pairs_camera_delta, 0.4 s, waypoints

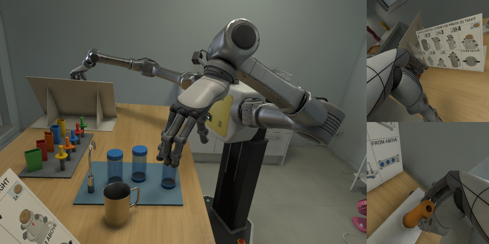R -676 -222 1550, -9 92 37, -95 4 -32, 32, tips 14 25 134, 26 72 135, 7 72 135, -11 46 60. L 3 48 496, -10 92 39, 62 -24 74, 104, tips 9 10 133, 25 -112 135, 6 -113 135, -11 -113 131. Base. Camera 601, 10 -92 -39

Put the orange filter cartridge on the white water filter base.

R: position x=+0 y=+2 z=+1 rotation rx=-0.1 ry=-1.6 rz=-1.1 grip=+4 thumb thumb_x=+0 thumb_y=-3 thumb_z=+0 index index_x=+0 index_y=+2 index_z=+0 middle middle_x=+0 middle_y=+1 middle_z=+0 ring ring_x=+0 ring_y=+0 ring_z=+0 | L: position x=+0 y=+0 z=+0 rotation rx=+0.1 ry=+0.1 rz=+0.1 | base forward=+0 left=+1 turn_left=+0.0
